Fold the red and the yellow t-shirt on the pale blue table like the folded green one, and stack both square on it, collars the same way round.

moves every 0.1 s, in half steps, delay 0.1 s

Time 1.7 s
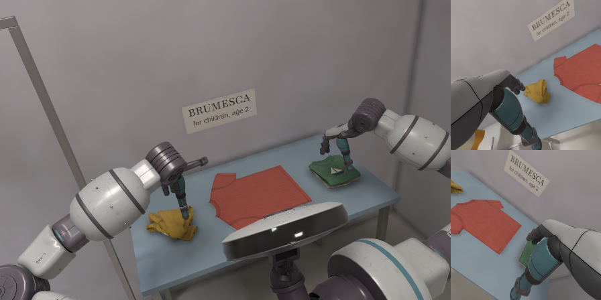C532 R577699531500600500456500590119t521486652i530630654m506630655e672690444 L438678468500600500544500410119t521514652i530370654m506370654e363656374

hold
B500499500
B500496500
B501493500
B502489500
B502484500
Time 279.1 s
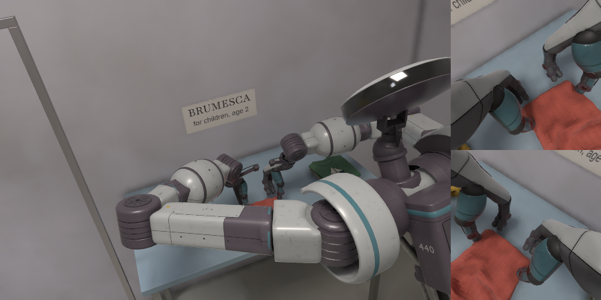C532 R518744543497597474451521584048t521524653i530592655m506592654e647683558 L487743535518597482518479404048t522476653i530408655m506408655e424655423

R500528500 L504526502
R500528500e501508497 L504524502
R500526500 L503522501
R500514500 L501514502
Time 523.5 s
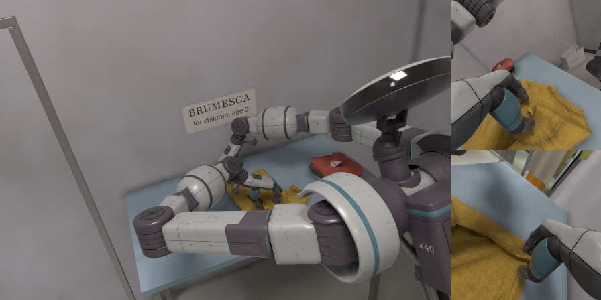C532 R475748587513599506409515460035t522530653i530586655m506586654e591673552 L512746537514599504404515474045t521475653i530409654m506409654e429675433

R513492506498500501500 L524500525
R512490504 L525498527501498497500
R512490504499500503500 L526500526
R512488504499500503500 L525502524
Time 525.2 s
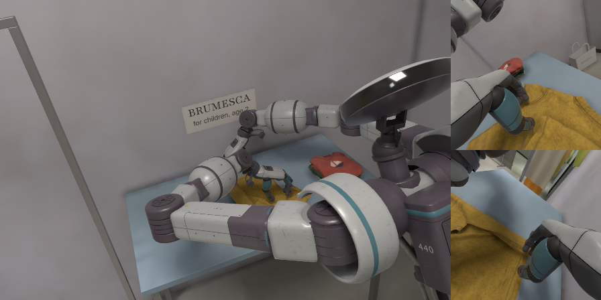C532 R483741590509600504409510460040t521528653i530588655m506589654e604671557 L524745549514599504406514469045t521475653i530409654m506409654e435672448

R562498522497500507500t500489500i500511500m500511500e563500516 L550464522494472513500
R560500523t500490500i500510500m500510500 L559470521494466513500
R558508520498500504500t500493500 L564480518494464513500e524428556
R554508517496500505500 L564488518494464513500
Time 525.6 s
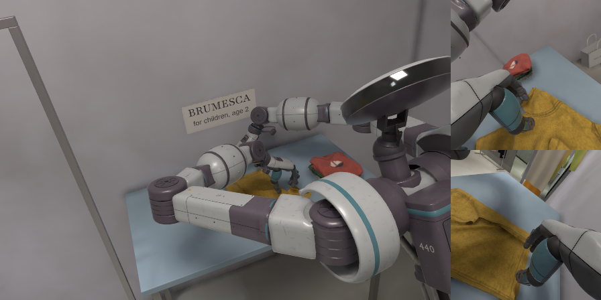C532 R495741594505600503409506460066t521515653i530601655m506601654e616672559 L534738553503600501414504450045t521475653i530409654m506409654e439659458

R553516516496500505500 L560504516497466509500
R548518512497500507500e545514504 L555516515496470505500
R536520508 L540522510497476502500
R524512504 L526518507498484501500
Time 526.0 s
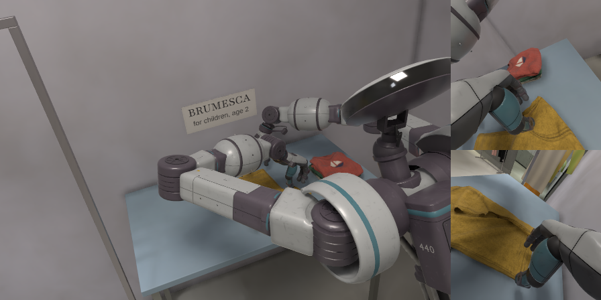C532 R505744597501600501408501460070t521513653i530603655m506603654e626675560 L545740556498600497427496432045t521475653i530409654m506409654e445653468

R512508500 L513512501501492502500
hold
hold
hold
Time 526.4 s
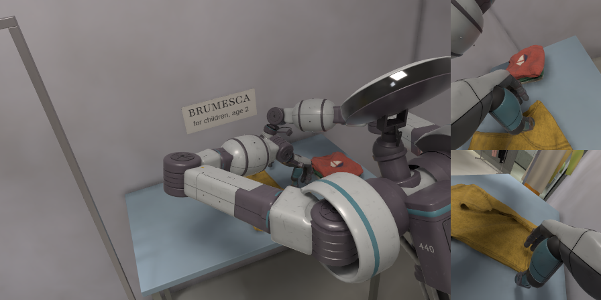C532 R507745597500600501408501460070t521513653i530603655m506603654e628675560 L548741556497600497431496428045t521475653i530409654m506409654e446654470

R498506501 L501508502t500498500m500501500
R497512499 L504516502t500499500m500499500
R497516499 L505522504t500492499i500504500m500502500
R497514499 L505520504t500499500i500500501m500501500e509508511
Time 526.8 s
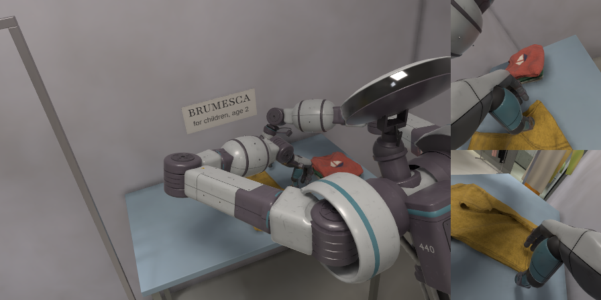C532 R506747597501600500408501460070t521513653i530603655m506603654e627677560 L548744557497600497431496428044t522474653i530409654m506409654e447656471

R497512499 L505518504t500499500i500500501m500500501e509506511
R499510498 L505516504t501491499i500506499m500503500e508508509
L504512502t500501500i500502499m500501500e502504503
R500502500 Li500501500m500502500e501502502
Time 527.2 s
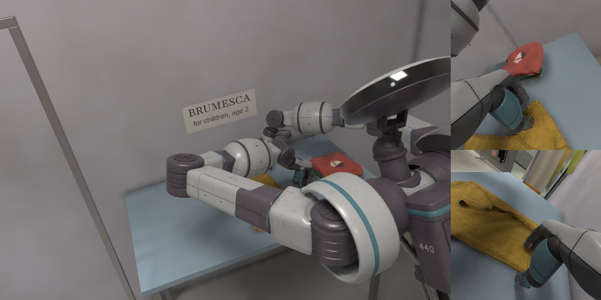C532 R506749597501600500408501460070t521513653i530603655m506603654e627678560 L549747558497600497431496428035t522467652i530413654m506411655e448657472

Lt499506501
hold
hold
R500504500 L500506500
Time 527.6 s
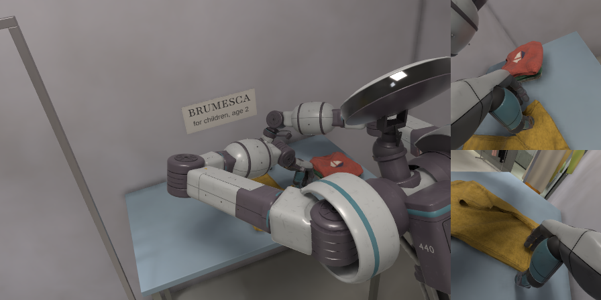C532 R506750597501600500408501460070t521513653i530603655m506603654e627678560 L549747558497600497431496428040t521472653i530412655m506412655e448657472

R500506500 L500512500
R500508500 L499516498
R500508500 L500516500
R500510500 L500514500
